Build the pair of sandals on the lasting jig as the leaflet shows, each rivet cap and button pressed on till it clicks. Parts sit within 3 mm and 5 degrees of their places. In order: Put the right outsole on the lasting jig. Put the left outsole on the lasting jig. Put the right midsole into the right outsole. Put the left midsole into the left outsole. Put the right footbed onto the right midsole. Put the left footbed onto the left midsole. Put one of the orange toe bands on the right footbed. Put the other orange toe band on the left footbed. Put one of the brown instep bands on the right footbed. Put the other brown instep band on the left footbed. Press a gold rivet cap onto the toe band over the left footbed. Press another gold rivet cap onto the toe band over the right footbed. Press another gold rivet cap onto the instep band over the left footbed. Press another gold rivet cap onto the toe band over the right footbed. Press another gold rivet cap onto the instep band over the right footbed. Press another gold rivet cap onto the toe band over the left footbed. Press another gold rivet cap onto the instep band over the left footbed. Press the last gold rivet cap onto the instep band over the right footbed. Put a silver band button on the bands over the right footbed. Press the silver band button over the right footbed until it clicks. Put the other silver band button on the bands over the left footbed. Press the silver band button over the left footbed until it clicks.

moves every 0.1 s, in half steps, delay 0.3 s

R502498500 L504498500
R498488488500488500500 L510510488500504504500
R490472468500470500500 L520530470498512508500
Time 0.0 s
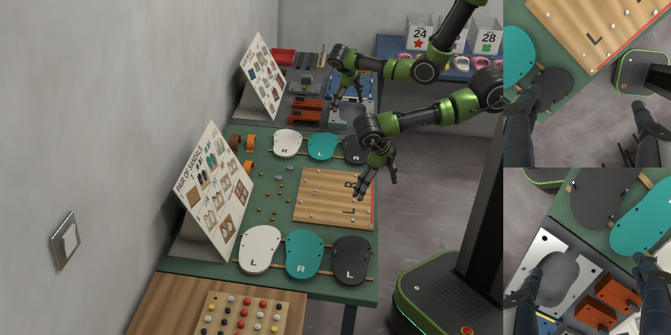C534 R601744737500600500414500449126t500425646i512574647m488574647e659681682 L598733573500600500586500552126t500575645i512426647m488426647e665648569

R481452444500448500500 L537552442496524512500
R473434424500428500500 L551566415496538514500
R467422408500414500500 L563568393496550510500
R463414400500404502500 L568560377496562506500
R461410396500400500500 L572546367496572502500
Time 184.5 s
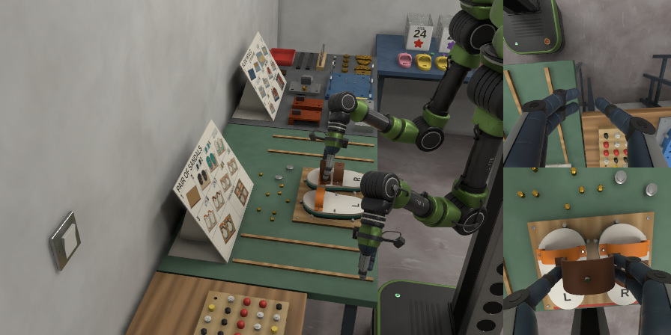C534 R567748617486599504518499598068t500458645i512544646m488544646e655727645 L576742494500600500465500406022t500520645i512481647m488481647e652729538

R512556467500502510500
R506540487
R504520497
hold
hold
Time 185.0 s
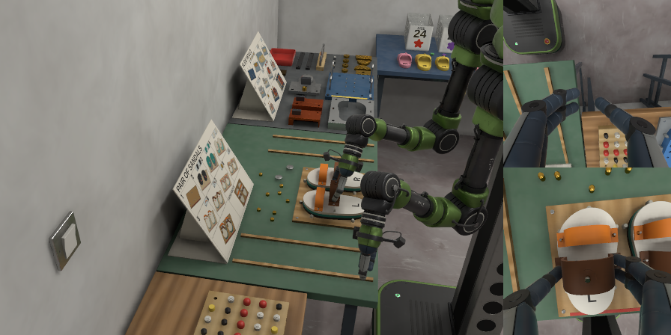C534 R573758602475597506519499598068t500458645i512544646m488544646e667729644 L576742494500600500465500406022t500520645i512481647m488481647e652729538

hold
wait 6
R503502504500498500500
R507506503
R507510503500496500500
R508512501
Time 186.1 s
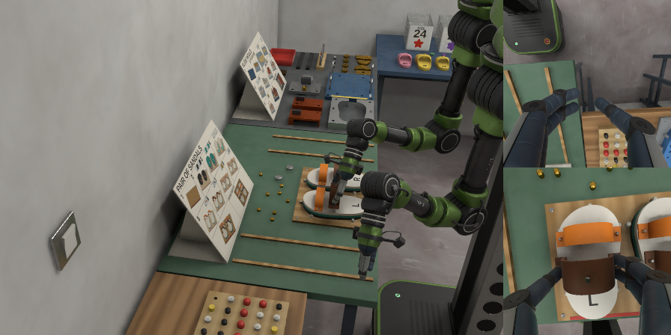C534 R573760601475597506519499598068t500458645i512544646m488544646e668729645 L576742494500600500465500406022t500520645i512481647m488481647e652729538

R506512501
R504514501
R502514502
R502514502
R502512502
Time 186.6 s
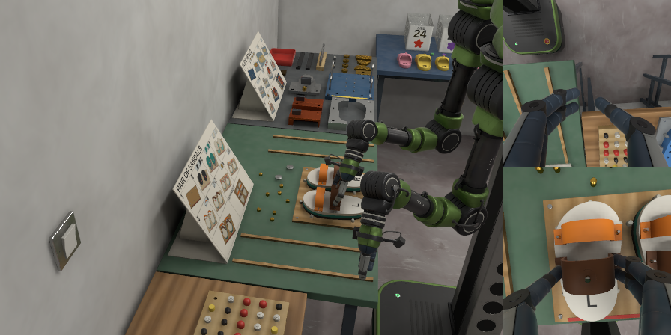C534 R574762602475597505518499598068t500458645i512544646m488544646e669729645 L576742494500600500465500406022t500520645i512481647m488481647e652729538

hold
hold
hold
Rt500509499i500492500m500492500
Rt500501500i500500501m500500501
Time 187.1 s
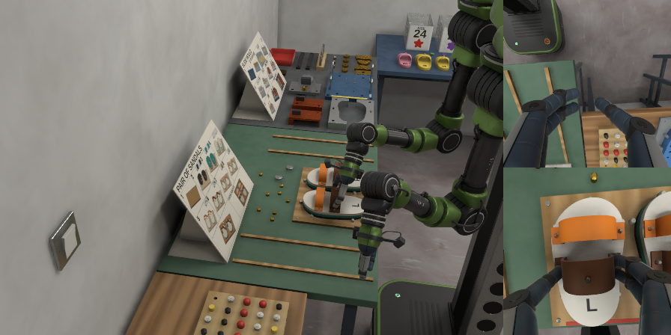C534 R574764602474597505517499598068t500458645i512544646m488544646e670729645 L576742494500600500465500406022t500520645i512481647m488481647e652729538

Rt500499500i500502500m500502500
Rt500497500i500503500m500503500
Rt500496500i500503500m500503500
Rt500492500i500506500m500506500
Ri500504500m500504500
Ri500502500m500502500
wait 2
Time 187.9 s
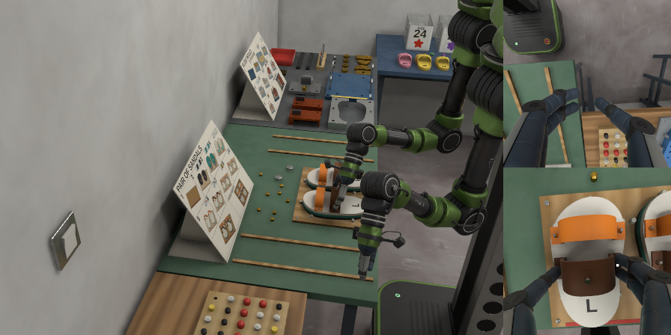C534 R574765602475597505517499598080t500452645i512549647m488550647e670729645 L576742494500600500465500406022t500520645i512481647m488481647e652729538

L497502515
L487506539
L474512572500502500500
L463518600
R502490500 L455522622500504500500
R502476500 L449524635
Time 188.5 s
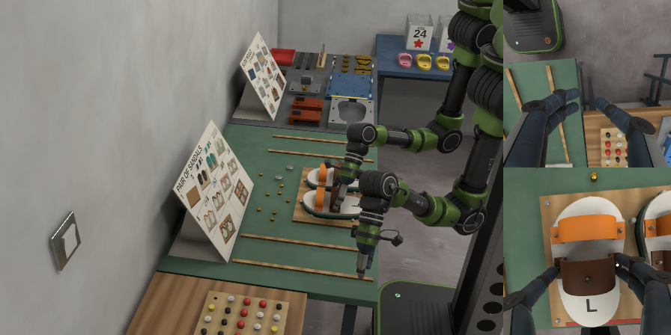C534 R574764602475597505517499598085t500449645i512550647m488551647e670729645 L575743497500600500465500406022t500520645i512481647m488481647e652729538

R502460500 L446526642
R502450502 L446526644502504502500
R502440502502498500500 L445526646
R505432505 L447526646502504500500
R523436516504488497500 L445526646
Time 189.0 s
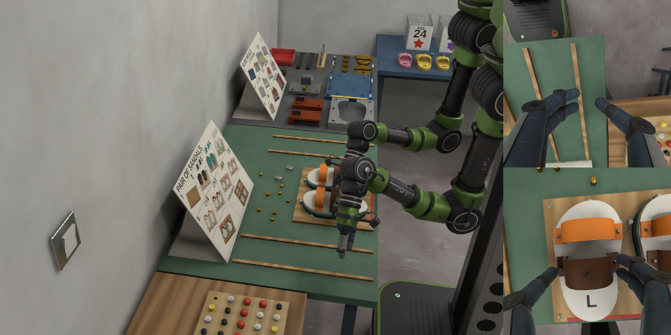C534 R574761602474597505518499598085t500449645i512550647m488551647e670729645 L565748522500600499463499407022t500520645i512481647m488481647e650729539

R552452540505472493500 L445526646502504500500
R582480561508454490500 L445526648
R605510579513442492500 L445526648502504502500
R617534587515434495500 L445526646
R622548590518432501500 L447526646502504502500
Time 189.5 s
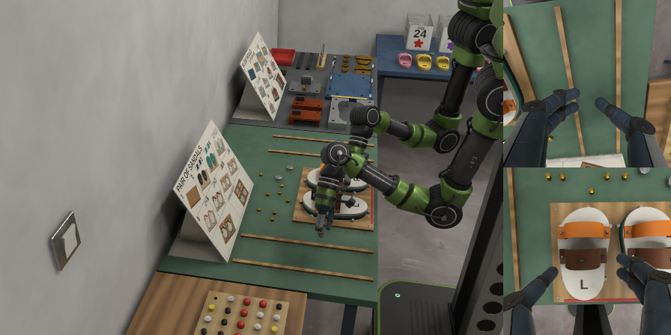C534 R578749605476597505509497600085t500449645i512550647m488551647e668729645 L554753551501600499461500408022t500520645i512481647m488481647e640728544

R624556590521430506500 L447526646
R624558592524428512500 L447526646502504500500
R623554596529424517500 L446528644500504500500
R619548601534420522500 L450530643
R610538606541416523500 L455532636500504502500
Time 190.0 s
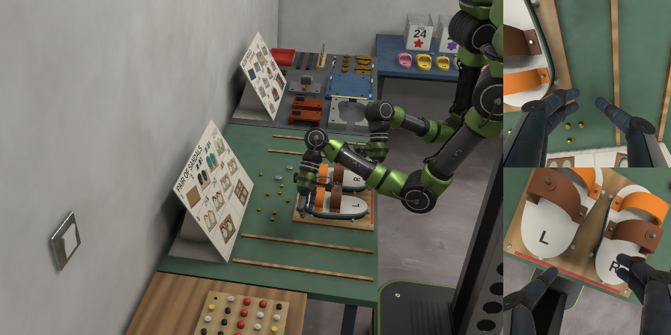C534 R601757622473596506465485592085t500449645i512550647m488551647e687729650 L543759580500600500459500409022t500520645i512481647m488481647e626723555

R597524611547412522500 L463532622
R578512616549410516500 L471528601
R554504618554408509500 L479524577502502502500
R530502623555408498500 L487518551
R506504625555408488500 L493510528
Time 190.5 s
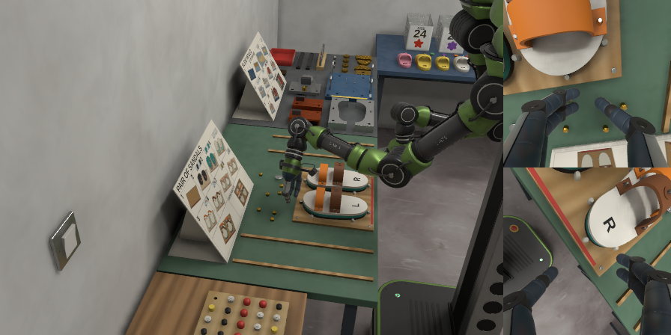C534 R622765643455589509427457553085t500449645i512550647m488551647e718720650 L534766607500600499457499410022t500520645i512481647m488481647e612713571

R481506631553410478500
R457510636549412467500
R440506641540416460500
R430500644530422454500
R427484647522430453500
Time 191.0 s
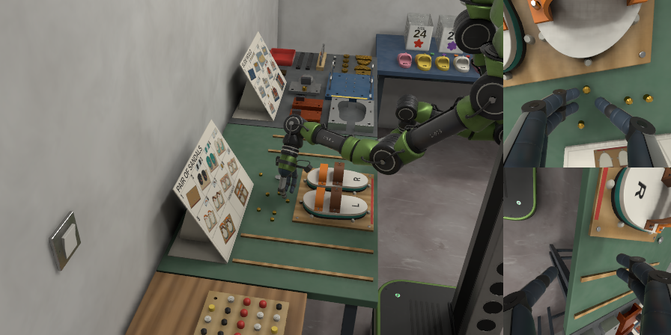C534 R625766667452587508413454484085t500449645i512550647m488551647e721718636 L532769616500600499456499410022t500520645i512481647m488481647e607706578

R429468647514436453500
R432450642508442456500
R433436640505448460500
R438430629502454467500
R443432616501460473500
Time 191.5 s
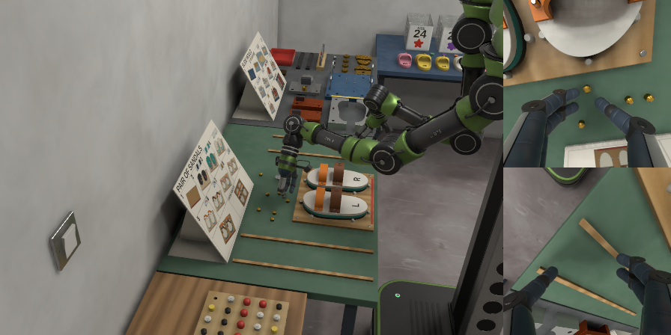C534 R613765695477597504425485435085t500449645i512550647m488551647e690728641 L532769616500600500456500410022t500520645i512481647m488481647e607706578

R456442595500468480500
R466452573500476486500
R478466549500484490500
R486478527501490496500
hold
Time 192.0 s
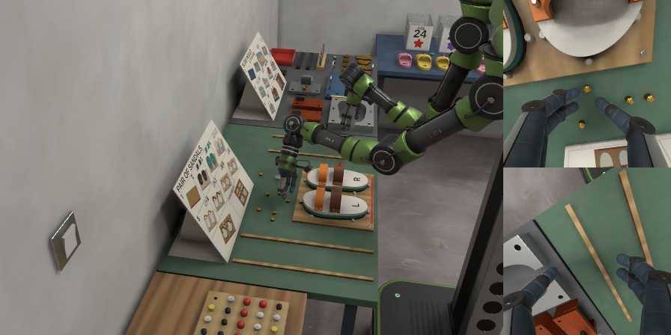C534 R602752720498600499447498415085t500449645i512550647m488551647e660727659 L532769616500600500456500410022t500520645i512481647m488481647e607706578

hold
hold
R502498498
hold
hold
hold
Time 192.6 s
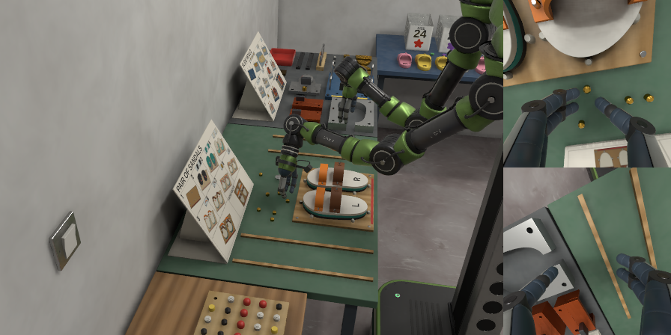C534 R600750724500600500451500413085t500449645i512550647m488551647e657726662 L532769616500600500456500410022t500520645i512481647m488481647e607706578

hold
R501498494 L501498496
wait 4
L502512498
L502526500502500500500
L502534500
L502532500
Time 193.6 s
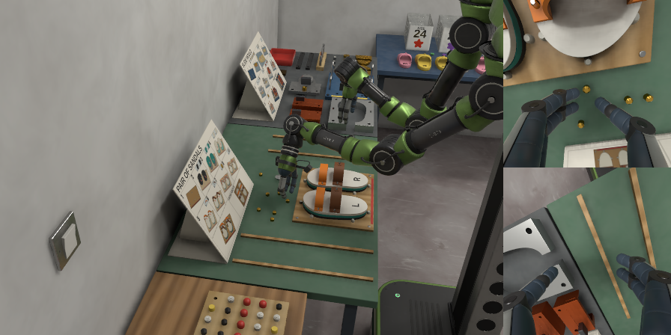C534 R600750723500600500451500413085t500449645i512550647m488551647e657726662 L532769616500600500456500410022t500520645i512481647m488481647e607706578

hold
L502510498
hold
hold
hold
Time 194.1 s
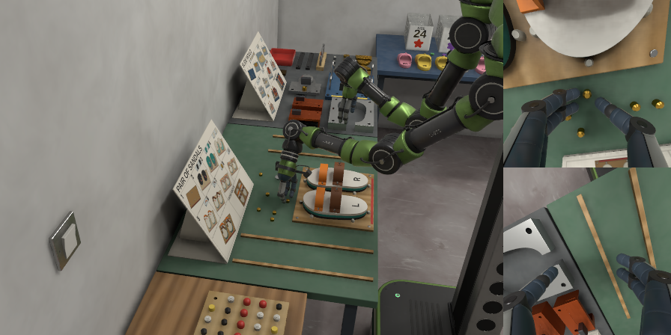C534 R600750723500600500451500413085t500449645i512550647m488551647e657726662 L532774616500600500456500410022t500520645i512481647m488481647e607706578

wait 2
Lt500495500i500506500m500505500
hold
Lt500495500i500506500m500505500
Lt500495500i500506500m500505500
Lt500495500i500506500m500505500
Lt500495500i500506500m500505500
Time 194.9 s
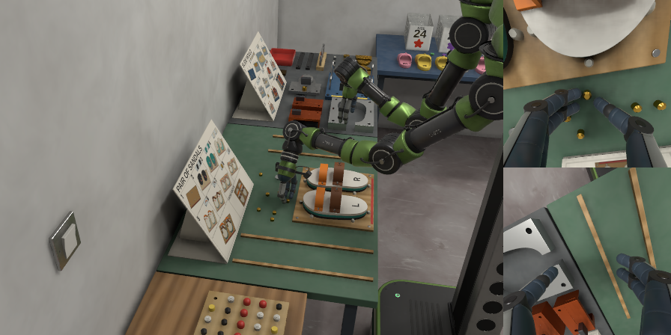C534 R600750723500600500451500413085t500449645i512550647m488551647e657726662 L532775616500600500456500410016t500517646i512484647m488484647e607706578

Lt500495500i500506500m500505500
Lt500500499i500501499m500505500
Lt500501500m500505500
Lt500496499i500505498m500502499
Lt500493498i500507498m500502498
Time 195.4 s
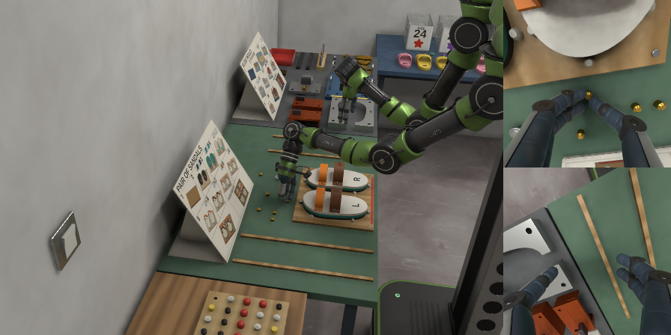C534 R600750723500600500451500413085t500449645i512550647m488551647e657726662 L532775616500600500456500410003t500511646i512491648m488490647e607706578

hold
Lm500501499
Lt500496498i500506498
Lt500495498m500501500
Lt500494497i500507497m500502499
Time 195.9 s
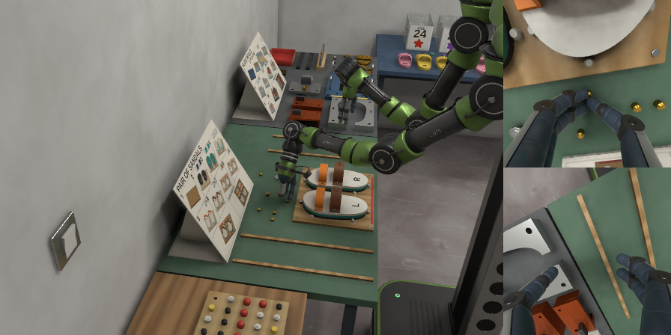C534 R600750723500600500451500413085t500449645i512550647m488551647e657726662 L532774616500600500456500410000t500508645i512493647m488495645e607706578

hold
Lt500493497i500509497m500503499
Lt500492497i500509496m500503499
Rt500510501i500492500m500492500 L502494498
Rt500513501i500489500m500489500 L502484498
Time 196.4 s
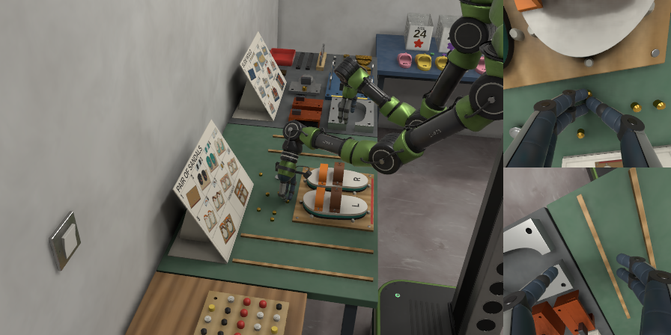C534 R600750723500600500451500413085t500449645i512550647m488551647e657726662 L532774616500600500456500410000t500507644i512493647m488496645e607706578

Rt500513501i500489500m500489500 L506466499500504500500t500493497
Rt500511500i500488500m500488500 L514448501500510500500t500496498i500507497m500499500
Rt500512500i500488500m500488500 L535434504500526500500t500498499i500506498m500498501
Rt500512500i500488500m500488500 L564424507500544500500
Rt500513500i500488500m500488500 L593418508500564500500t500497498
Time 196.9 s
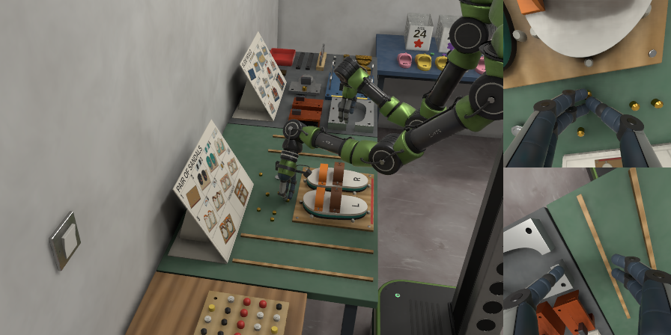C534 R600750723500600500451500413065t500459646i512541647m488542647e657726662 L532773616500600500456500410000t500507645i512492647m488497644e607706578

Rt500506500i500488500m500487500 L616416510498580500500t500496498i500507497m500501499
Rt500506500i500494500m500494500 L623426509498588500500t500494498m500502499
Rt500504500i500494500m500494500 L623446507498586500500t500493497i500508496
Rt500507498i500497499m500497499 L602476504500570500500t500492497i500509496m500503499
Rt500502499i500499499m500499499 L569508502500548500500t500492496i500510495m500504498
